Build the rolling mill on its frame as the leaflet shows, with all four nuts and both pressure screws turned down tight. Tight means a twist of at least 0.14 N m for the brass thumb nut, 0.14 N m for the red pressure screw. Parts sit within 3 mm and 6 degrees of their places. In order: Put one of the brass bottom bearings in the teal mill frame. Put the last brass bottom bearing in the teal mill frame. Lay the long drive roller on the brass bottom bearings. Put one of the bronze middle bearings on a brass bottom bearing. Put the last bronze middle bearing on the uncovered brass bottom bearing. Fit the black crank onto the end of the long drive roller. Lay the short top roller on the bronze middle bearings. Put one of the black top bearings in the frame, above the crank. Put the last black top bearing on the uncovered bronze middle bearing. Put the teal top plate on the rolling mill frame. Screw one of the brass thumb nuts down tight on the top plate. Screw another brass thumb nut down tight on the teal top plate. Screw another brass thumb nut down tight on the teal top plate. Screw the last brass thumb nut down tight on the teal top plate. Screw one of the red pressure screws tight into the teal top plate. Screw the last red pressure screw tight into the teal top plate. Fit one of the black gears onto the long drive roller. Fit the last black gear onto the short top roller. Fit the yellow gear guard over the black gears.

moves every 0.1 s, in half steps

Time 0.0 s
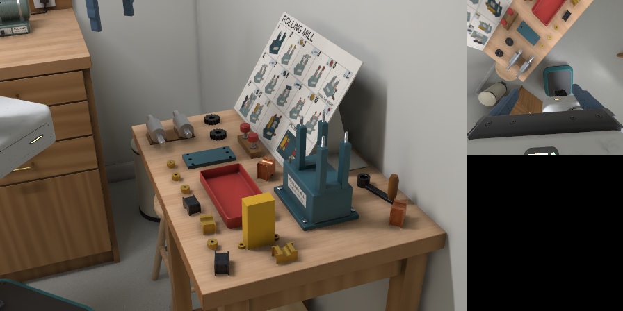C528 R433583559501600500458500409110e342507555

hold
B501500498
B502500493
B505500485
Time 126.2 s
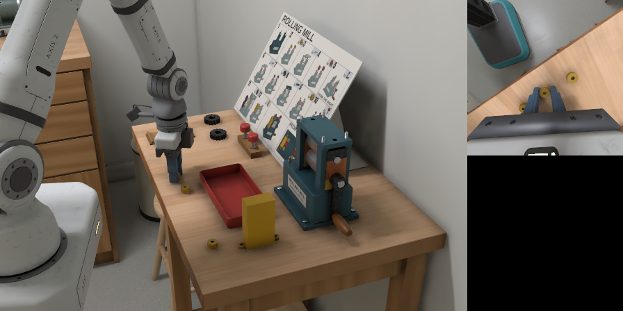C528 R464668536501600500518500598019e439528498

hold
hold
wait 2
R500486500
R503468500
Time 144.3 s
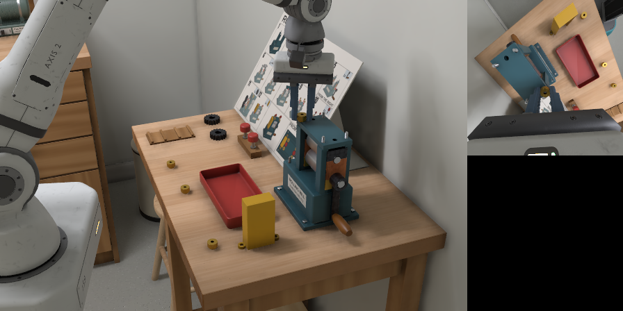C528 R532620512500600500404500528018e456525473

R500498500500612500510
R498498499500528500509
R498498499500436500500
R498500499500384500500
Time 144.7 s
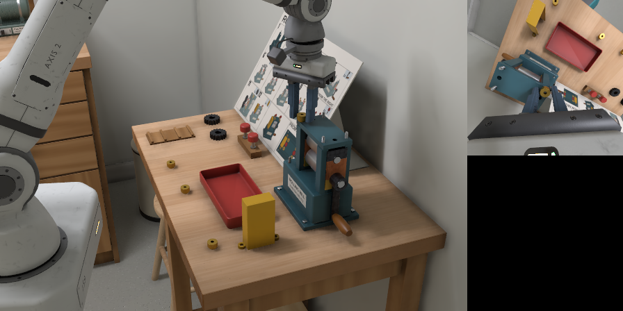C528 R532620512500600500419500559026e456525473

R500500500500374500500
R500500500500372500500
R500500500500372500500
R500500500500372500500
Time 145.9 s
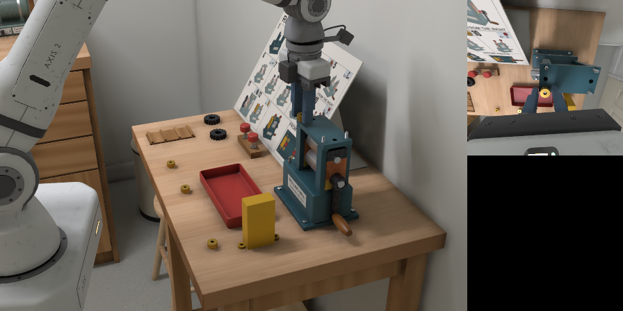C528 R532620512501600500545500411027e456525473

R500498500500372500500
R500500500498374499500
R500500500498374499500
R500500500500372500500
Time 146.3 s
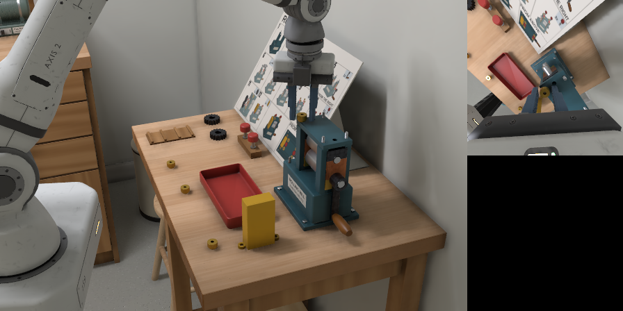C528 R532620512501600500599499490027e456525473

R500498500500372500500
R498500499500372500500
R497500500500372500500
R500500500500372500500
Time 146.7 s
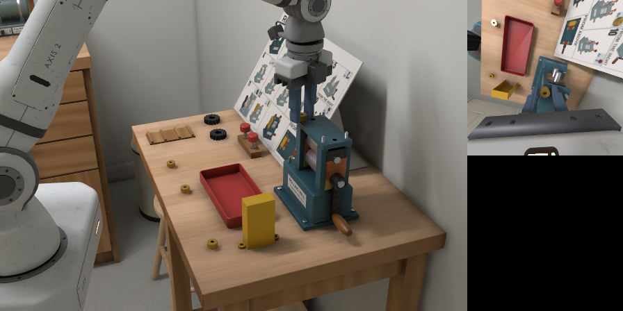C528 R532620512501600500570499572027e456525473

R500500500500372500473
R500500500500372500500
R498500499500380500500
R500498500500422500500
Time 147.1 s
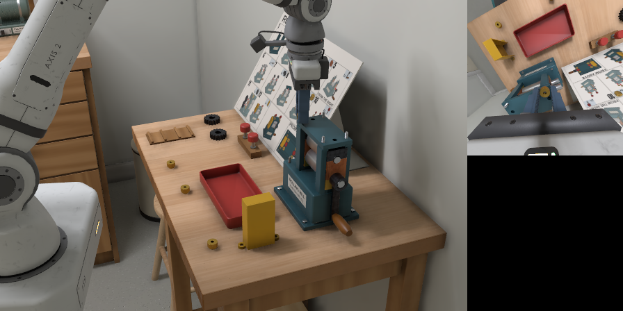C528 R532620512500600500490500599019e456525473

hold
hold
hold
hold
hold
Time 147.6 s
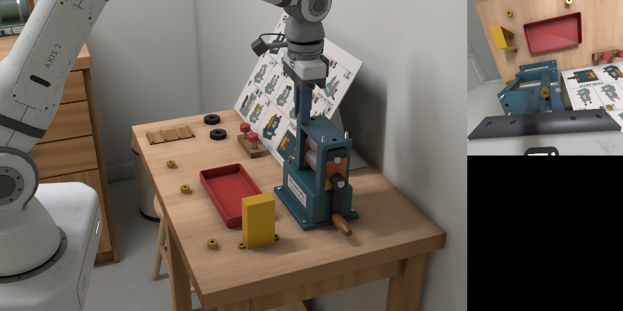C528 R532620512500600500476500597018e456525473

R500500500501548498500
R500500500501598498500
R500500500500626500500
R500500500500628500500
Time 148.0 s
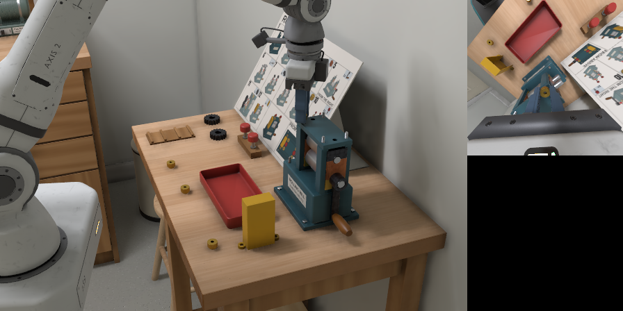C528 R532620512501600500530499595018e456525473

R500500500500628500500
R500500500500628500500
R500500500500628500500
R500500500500628500500
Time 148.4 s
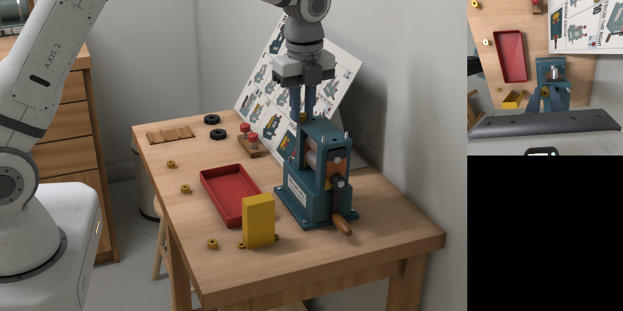C528 R532620512501600500597499526018e456525473

R500500500500628500500
R500500500500628500500
R500500500500628500500
R500500500500626500500
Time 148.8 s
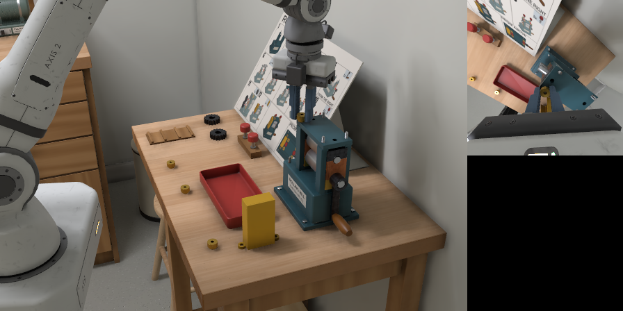C528 R532620512501600500581499441018e456525473

R500500500500626500500
R500500500501628498500
R500500500501628498500
R500500500500628500500
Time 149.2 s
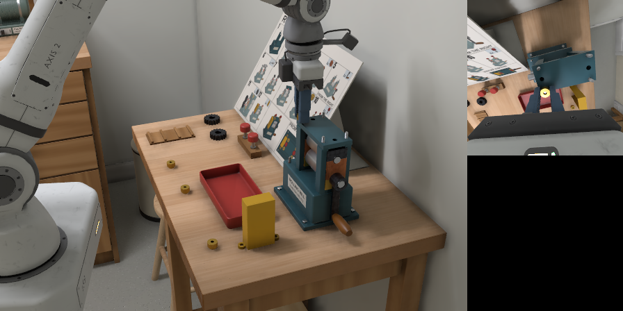C528 R532620512501600500516500401018e456525473

R500500500500628500500
R500500500500628500500
R500500500500628500500
R500500500500628500500
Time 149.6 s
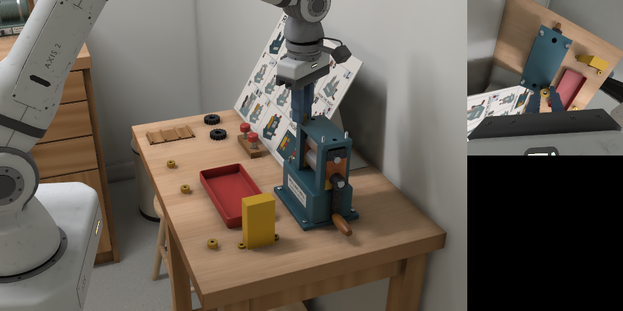C528 R532620512501600500425500434018e456525473

R500500500501628498500
R500500500501628498500
R500500500501628498500
R500500500500628500500
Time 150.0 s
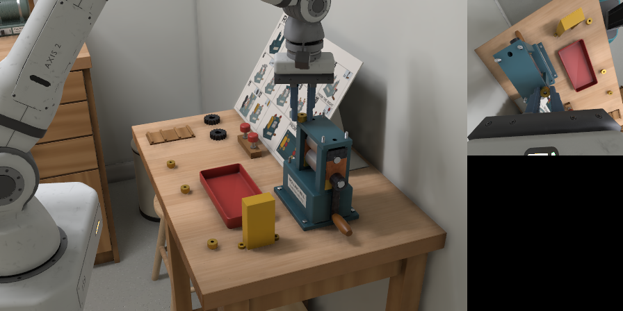C528 R532620512501600500401501517018e456525473

R500500500500628500500
R500500500500612500510
R500498500500528500509
R500498500500438500500
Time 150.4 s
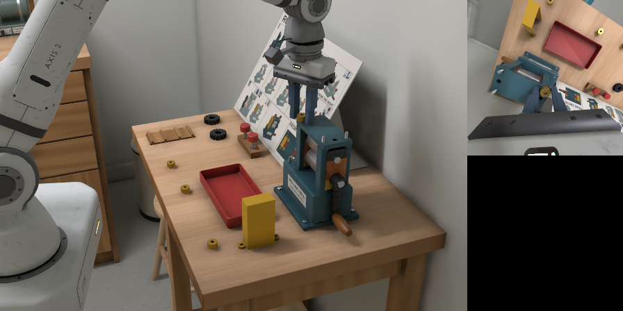C528 R532620512501600500419500559028e456525473

R500500500500384500500
R500500500500374500500
R500500500500372500500
R500500500500374500500
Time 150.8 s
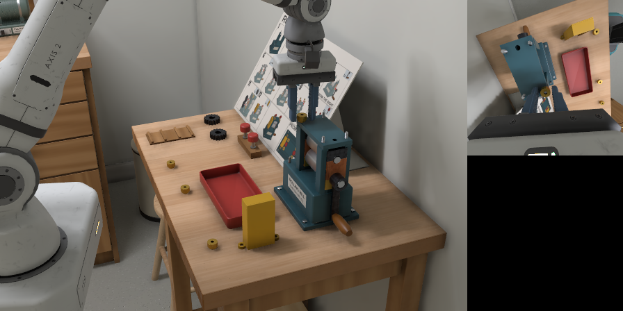C528 R532620512501600500403501476027e456525473

R498500499500374500500
R500500500500372500500
R500498500500372500500
R500498500500374500500
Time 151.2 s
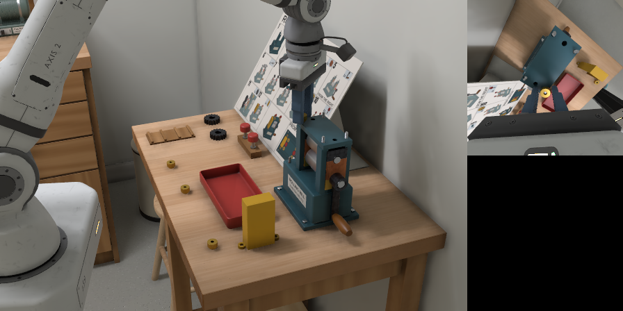C528 R532620512501600500458501409027e456525473

R500500500500374500500
R500500500500372500500
R500500500500372500500
R500498500500374500500
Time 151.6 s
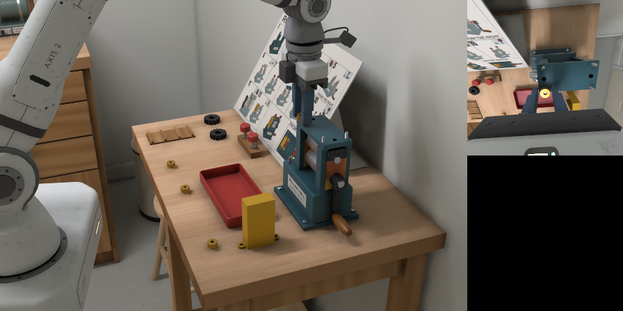C528 R532620512501600501544500410027e456525473

R500498500498374499500
R500500500498374499500
R500500500498372499500
R500500500499372502500
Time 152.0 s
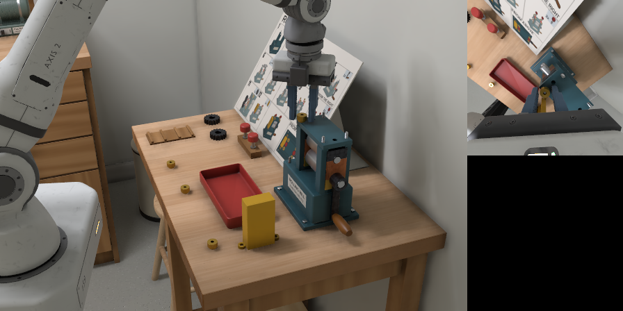C528 R532620512501600500594499466027e456525473

R500500500499374502500
R500500500500374500500
R498500499500374500500
R498498499500372500500
